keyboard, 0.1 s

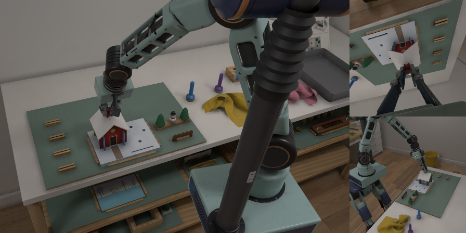R -149 725 838, -18 89 41, -90 1 -43, 17. Base. Camera 884, 6 66 75, 100 -8 0

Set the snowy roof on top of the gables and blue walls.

> f2 x6
